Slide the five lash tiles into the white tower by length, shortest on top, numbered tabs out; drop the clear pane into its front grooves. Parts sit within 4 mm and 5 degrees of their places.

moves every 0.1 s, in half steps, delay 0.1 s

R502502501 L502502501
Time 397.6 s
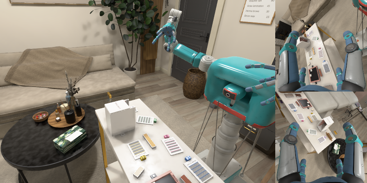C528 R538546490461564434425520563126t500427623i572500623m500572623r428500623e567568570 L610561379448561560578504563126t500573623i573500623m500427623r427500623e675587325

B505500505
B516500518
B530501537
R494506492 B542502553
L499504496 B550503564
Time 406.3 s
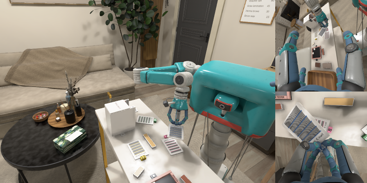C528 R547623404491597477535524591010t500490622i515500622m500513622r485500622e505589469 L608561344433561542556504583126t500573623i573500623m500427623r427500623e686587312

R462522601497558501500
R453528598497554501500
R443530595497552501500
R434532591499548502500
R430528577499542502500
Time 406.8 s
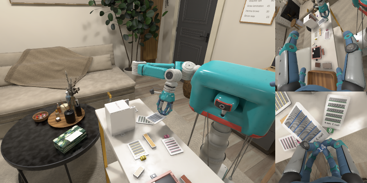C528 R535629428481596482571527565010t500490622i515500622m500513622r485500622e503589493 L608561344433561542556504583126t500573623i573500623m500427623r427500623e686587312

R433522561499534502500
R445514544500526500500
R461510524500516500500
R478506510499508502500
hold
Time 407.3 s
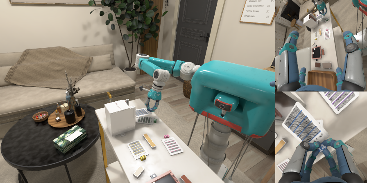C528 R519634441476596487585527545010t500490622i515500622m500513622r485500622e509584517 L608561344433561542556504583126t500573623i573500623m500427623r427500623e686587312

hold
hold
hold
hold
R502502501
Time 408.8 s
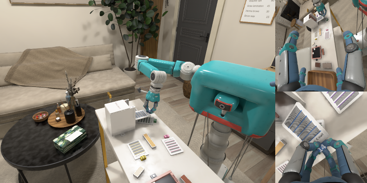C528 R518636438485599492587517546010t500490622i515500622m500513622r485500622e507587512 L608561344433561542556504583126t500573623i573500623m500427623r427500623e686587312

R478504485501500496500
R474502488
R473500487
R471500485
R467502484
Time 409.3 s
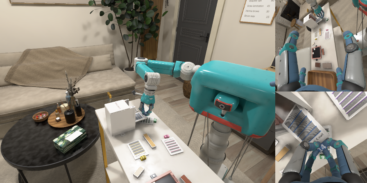C528 R512636434487599493587515546010t500490622i515500622m500513622r485500622e506589510 L608561344433561542556504583126t500573623i573500623m500427623r427500623e686587312

R460502479
R455500478
R458500479
R465502483
R474502488
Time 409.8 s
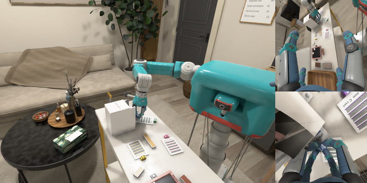C528 R501636428487599493587515546010t500490622i515500622m500513622r485500622e505591505 L608561344433561542556504583126t500573623i573500623m500427623r427500623e686587312

R485500493
R495500496
hold
hold
R500502500t500520487i471500481m500472480r529500481
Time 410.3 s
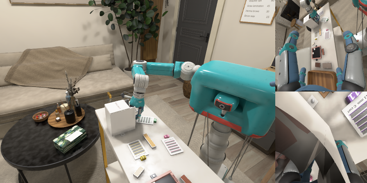C528 R497636427486599493587516546010t500490622i515500622m500513622r485500622e504591503 L608561344433561542556504583126t500573623i573500623m500427623r427500623e686587312

Rt500507496i489500495m500489495r511500495
R500502500t500499500i501500500m500501500r499500500
R498502499t500498500i502500500m500502500r498500500
Rt500497500i503500500m500503500r497500500
R500500500t500496499i503500499m500503499r497500499
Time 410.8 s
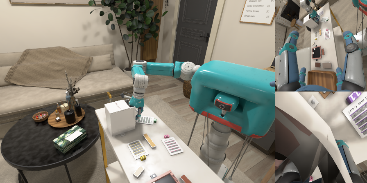C528 R497636426486599492587516546016t500487623i518500623m500516623r482500623e504591502 L608561344433561542556504583126t500573623i573500623m500427623r427500623e686587312

R503496503497500503500t500490500i508500500m500508500r492500500
R509492505495500511500i506500500r494500500
R521492513490502520500t500493501i503500501r497500501
R533496521485502529500m500503501
R542506526483500535500
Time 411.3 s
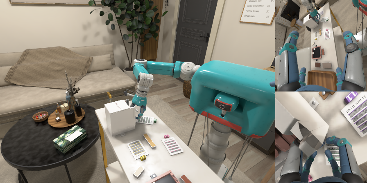C528 R501635428473595485584531544033t500477623i524500623m500523623r476500623e506589508 L608561344433561542556504583126t500573623i573500623m500427623r427500623e686587312

R545518524483500535500
R529528513488500524500
R506532502495500509500
R480522490
R465510483
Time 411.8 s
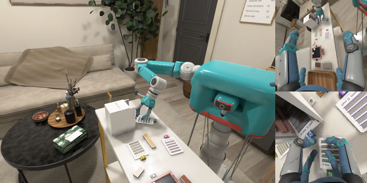C528 R506640431457587477577549541034t500477623i524500623m500524623r477500623e507591512 L608561344433561542556504583126t500573623i573500623m500427623r427500623e686587312

R464502481
R467502484
R476502490
R487502494
R495500496
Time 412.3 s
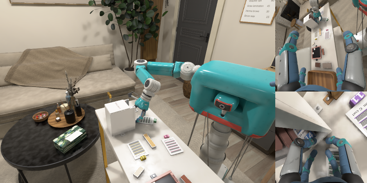C528 R497640427457587477577549541034t500477623i524500623m500524623r477500623e506593510 L608561344433561542556504583126t500573623i573500623m500427623r427500623e686587312

hold
Rt500499500
hold
hold
R500502500
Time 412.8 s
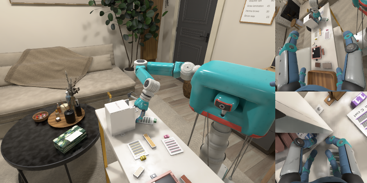C528 R497640426457587477577549541034t500477623i524500623m500524623r477500623e506593510 L608561344433561542556504583126t500573623i573500623m500427623r427500623e686587312

R498502499
Rt500498501
hold
hold
R508498507t500497501
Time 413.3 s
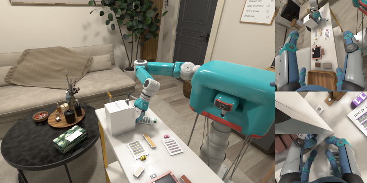C528 R497640426457587477577549541033t500478623i524500623m500524623r477500623e506593510 L608561344433561542556504583126t500573623i573500623m500427623r427500623e686587312

R519492512498500499500t500496501
R535484517492496498500t500499500e508472528
R546476521485490495500t500501500
R548466507468480488500
R548456486453474481500
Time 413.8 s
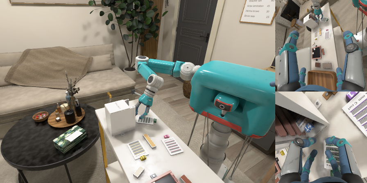C528 R506634429463585462576551540035t500476623i523500623m500524623r477500623e510586520 L608561344433561542556504583126t500573623i573500623m500427623r427500623e686587312

R548448458452476479500
R546446433463480478500r499500500
R533460408484490476500
R521476391507500479500e443554367
R508496385529506482500e449538327
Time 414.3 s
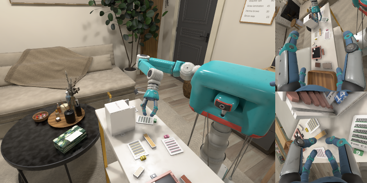C528 R516623411485577438581545538035t500476623i523500623m500524623r476500623e510586519 L608561344433561542556504583126t500573623i573500623m500427623r427500623e686587312

R497510388542508486500
R489524392549508490500
R483534399552508493500
R483536413548508494500
R481536425541506496500
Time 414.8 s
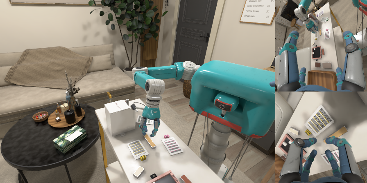C528 R514628383492597477587518545035t500476623i523500623m500524623r476500623e505591469 L607561344433561542556504583126t500573623i573500623m500427623r427500623e686587312

R480538437537506497500
R481536446530504497500
R483534453525504499500
R486530464519504500500
R489522476513502500500
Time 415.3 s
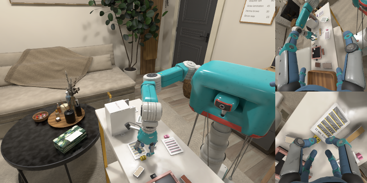C528 R509638367494599510589501545035t500476623i523500623m500524623r476500623e524589433 L608561343433561542556504583126t500573623i573500623m500427623r427500623e686587312

R493514489506502500500
hold
hold
hold
hold
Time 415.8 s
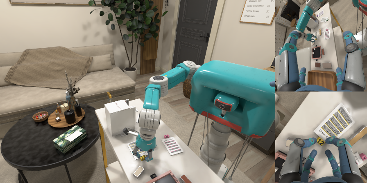C528 R508640365494599513590499544035t500476623i523500623m500524623r476500623e528589429 L608561344433561542556504583126t500573623i573500623m500427623r427500623e686587312

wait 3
R499500502
hold
hold
R501506503499498502500
R499512504
R499522504
R499528504499500502500
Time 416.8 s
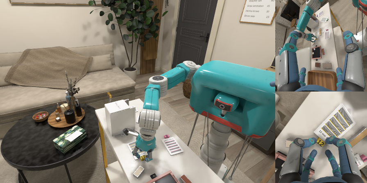C528 R507641366493599512589500545035t500476623i523500623m500524623r476500623e527591430 L608561344433561542556504583126t500573623i573500623m500427623r427500623e686587312

R499524504
R499516502
hold
hold
R501502503
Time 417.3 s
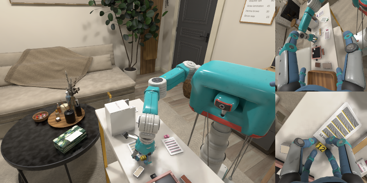C528 R507646366493599512589501545035t500476623i523500623m500524623r476500623e526593430 L608561344433561542556504583126t500573623i573500623m500427623r427500623e686587312

hold
Rt500505500i495500500m500495500r504500500
Rt500506500i494500500r505500500
Rt500506500m500495500
Rt500506500i494500500m500494500r505500500
Rt500506500i494500500m500494500r505500500
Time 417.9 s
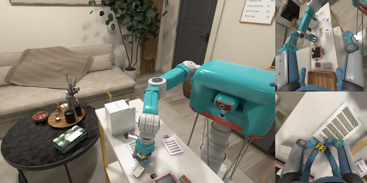C528 R507646366493599512589501545024t500482624i519500624m500519623r480500623e526593431 L608561344433561542556504583126t500573623i573500623m500427623r427500623e686587312

Rt500501500i494500500m500494500r505500500
Rt500500499i494500499m500499499r505500500
Ri493500500r505500500
Rr500500499
Ri494500499r500500499
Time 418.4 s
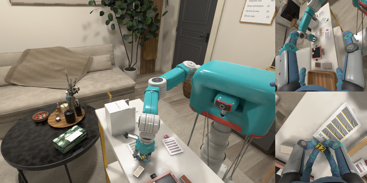C528 R507645366493599512589501545022t500482624i512500624m500518624r485500624e526592431 L608561344433561542556504583126t500573623i573500623m500427623r427500623e686587312

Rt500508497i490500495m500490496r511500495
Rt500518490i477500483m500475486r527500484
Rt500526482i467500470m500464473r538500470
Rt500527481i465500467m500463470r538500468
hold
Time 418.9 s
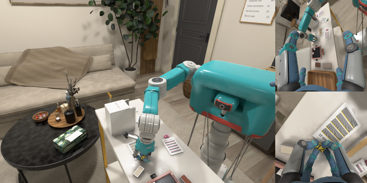C528 R507646366493599512589501545018t500485622i509500623m500516623r486500623e526593431 L608561344433561542556504583126t500573623i573500623m500427623r427500623e686587312

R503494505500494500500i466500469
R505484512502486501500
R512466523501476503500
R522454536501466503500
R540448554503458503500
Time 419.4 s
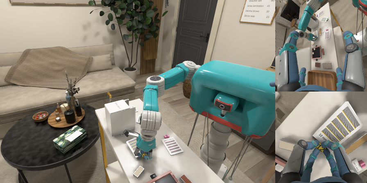C528 R509640369490599512582501557011t500488621i507500621m500512621r490500621e520590437 L608561343433561542556504583126t500573623i573500623m500427623r427500623e686587312

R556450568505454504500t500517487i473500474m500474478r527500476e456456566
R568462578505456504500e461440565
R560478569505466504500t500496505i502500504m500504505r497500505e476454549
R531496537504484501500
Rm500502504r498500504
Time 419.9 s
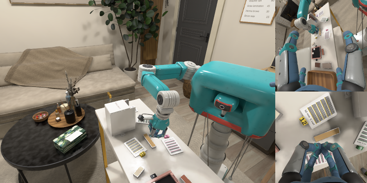C528 R523630387482598510557501582005t500491621i505500621m500509621r494500621e512580451 L608561344433561542556504583126t500573623i573500623m500427623r427500623e686587312

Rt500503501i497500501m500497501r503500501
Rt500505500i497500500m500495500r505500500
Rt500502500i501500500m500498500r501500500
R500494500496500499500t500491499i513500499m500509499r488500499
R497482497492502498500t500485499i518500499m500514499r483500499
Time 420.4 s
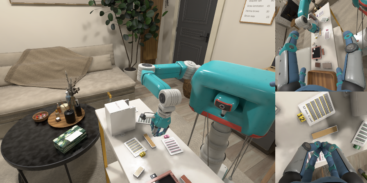C528 R523630387483598510557501582007t500490624i506500624m500510624r493500624e512580451 L608561344433561542556504583126t500573623i573500623m500427623r427500623e686587312

R482474484489510496500t500487499
R466470468485520495500
R453490454490526493500
R446522444498532493500
R451550449506530495500
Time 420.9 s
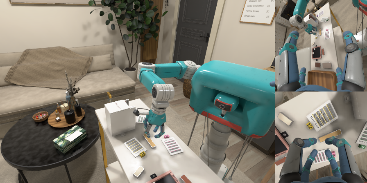C528 R514626378489599504569505572034t500476623i523500623m500523623r477500623e514580446 L608561344433561542556504583126t500573623i573500623m500427623r427500623e686587312

R462566461509522499500
R478560476506514500500
R491542489504508501500
R497522497502504501500
R500510500
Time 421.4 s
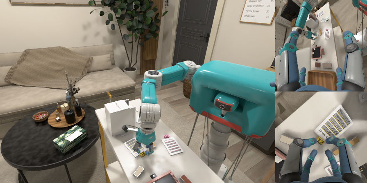C528 R507639370492599511580500560034t500476623i524500623m500524623r476500623e521586436 L608561344433561542556504583126t500573623i573500623m500427623r427500623e686587312

hold
hold
R499506504
R499512504499500502500
R499520504
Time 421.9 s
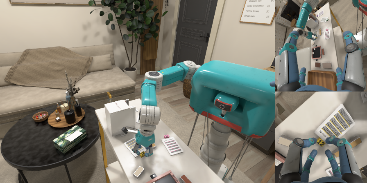C528 R507641371492599511580500560034t500476623i524500623m500524623r476500623e521587437 L608561344433561542556504583126t500573623i573500623m500427623r427500623e686587312

R501526504
R501524504
R501516503
R502508501497500501500
hold
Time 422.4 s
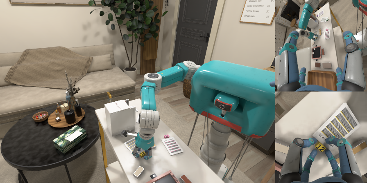C528 R506646371491599511580500560034t500476623i524500623m500524623r476500623e520589437 L607561344433561542556504583126t500573623i573500623m500427623r427500623e686587312

R501502503500500500500r499500500
hold
R502502501t500504500i496500500m500495500r504500500
Rt500505500i495500500m500494500
Ri495500500r504500500
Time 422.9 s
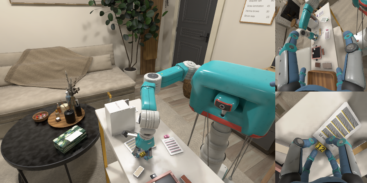C528 R507646371491599511580501560033t500477623i523500623m500523623r477500623e520590438 L608561344433561542556504583126t500573623i573500623m500427623r427500623e686587312

Rt500505500i495500500m500494500r505500500
Rt500505500i495500500m500494500r505500500
Ri494500500m500494500r505500500
Rt500499500i494500500m500499499r505500500
Ri494500500r505500500
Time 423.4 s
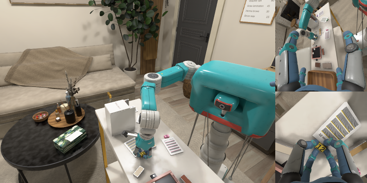C528 R507646371491599511580501560021t500483624i516500624m500517625r484500623e520589437 L608561344433561542556504583126t500573623i573500623m500427623r427500623e686587312

Ri494500499r500500499
Ri494500499r500500499
hold
Rt500511495i484500491m500483492r518500491
Rt500521488i472500479m500470481r532500480
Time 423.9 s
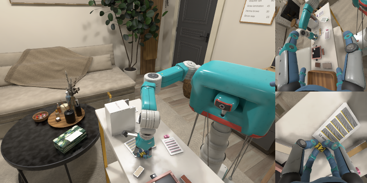C528 R507646371491599511580501560021t500482623i510500623m500517623r484500623e520589437 L608561344433561542556504583126t500573623i573500623m500427623r427500623e686587312

Rt500527481i465500466m500462469r540500467
R501500503t500526482i465500468m500464470r538500468
R503492505500494500500
R507480511501486503500t500525483
R522462524501476503500i466500470
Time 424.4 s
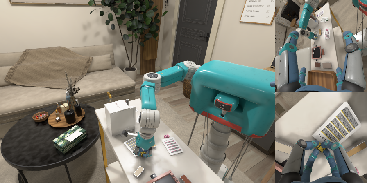C528 R507644372490599511577501564017t500484622i509500622m500515623r486500623e519588439 L607561344433561542556504583126t500573623i573500623m500427623r427500623e686587312

R536450540503466503500
R556446557503460503500
R572452571505458506500
R578464585505458506500
R578478593505460506500
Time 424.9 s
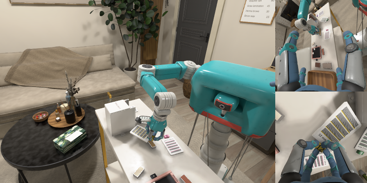C528 R521632386483598509552502585017t500484622i509500622m500515623r486500623e512581450 L608561344433561542556504583126t500573623i573500623m500427623r427500623e686587312

R565492602505460506500
R548502609503456505500
R526506613503448505500
R505508612503442505500
R485508604503438503500
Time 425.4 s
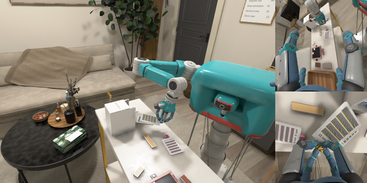C528 R533630414475597501510502599017t500484622i509500622m500515623r486500623e505578470 L608561344433561542556504583126t500573623i573500623m500427623r427500623e686587312

R468506595501438503500
R461502580501442503500
R462500562501450503500
R469500539502466501500
R479502521502480501500
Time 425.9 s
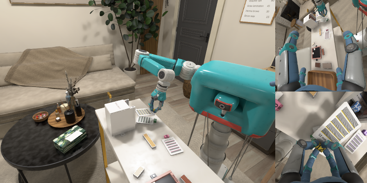C528 R523630436476596488458501591017t500484622i509500622m500515623r486500623e508574509 L608561344433561542556504583126t500573623i573500623m500427623r427500623e686587312

R489502507500490500500
hold
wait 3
R500502500
hold
hold
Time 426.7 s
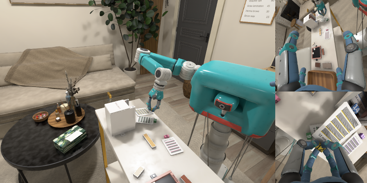C528 R522630437476596487454501589017t500484622i509500622m500515623r486500623e508574511 L608561344433561542556504583126t500573623i573500623m500427623r427500623e686587312

R502502501
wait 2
R497502503504500495500
R492502504505498489500
R484502503509498484500
R476502503510498480500m501464470
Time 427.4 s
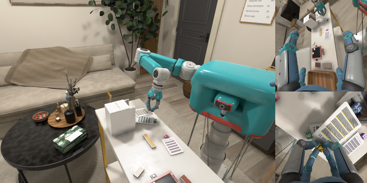C528 R521631437482598490453500588017t500484622i509500622m500515623r486500623e509574512 L608561344433561542556504583126t500573623i573500623m500427623r427500623e686587312

R474502496506500487500
R472502489
R473502485500500500500e497496489
R473502485
R473500485i467501471m501464470r538501468
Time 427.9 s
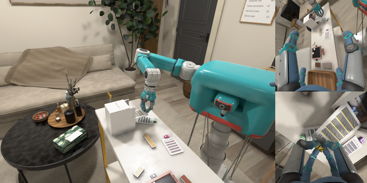C528 R512631434490599494453500588017t500484622i509500622m500515623r486500623e508574509 L608561344433561542556504583126t500573623i573500623m500427623r427500623e686587312

R469500484i467501471m501464470
R462500480t500524484i467501471m501464470
R455502476i467501471m501464470
R457502476i467501471m501464470r538501467
R464500481i467501471m501464469r538501467
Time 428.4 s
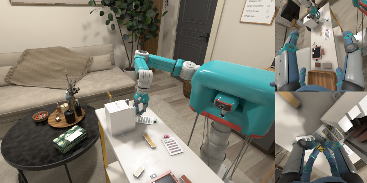C528 R503631429489599494453500588017t500484622i509500622m500515623r486500623e506576506 L608561344433561542556504583126t500573623i573500623m500427623r427500623e686587312

R477500487i467501471m501464469r538501467
R488500492i467501471m502464469r538501467
R495500496i467501471m502464469r538501467
Ri467501471m502464469r538501467
Ri467501471m502464469r538501467
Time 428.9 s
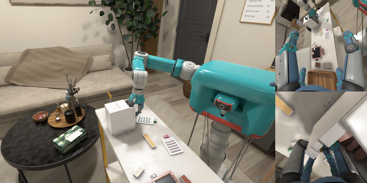C528 R497631427489599494453500588017t500484622i509500622m500515622r486500623e505577502 L608561344433561542556504583126t500573623i573500623m500427623r427500623e686587312

Ri467501472m502464470r538501467
Ri467501472m502464470r538501467
Ri467501472m502464470r538501467e498512499
Ri467501472m502464470r538501467e496526499
Ri467501472m502464470r538501467e495536496
Ri467501472m502464470r538501467e495538496
Ri467501472m502464470r538501467e498540493
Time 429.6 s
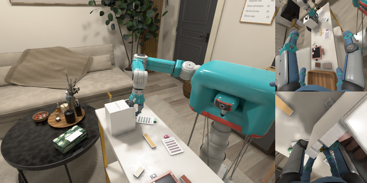C528 R497631427489599494453500588017t500484622i509500622m500515622r486500623e504584502 L608561344433561542556504583126t500573623i573500623m500427623r427500623e686587312

Ri467501472m502464470r538501467e497542495
Ri467501472m502464470r538501467e498544493
Rt500519489i474501480m502470479r531501477e499542489
R500502500t500507497i490500495m501489495r512500494
Rt500499500i501500500m500501500r499500500
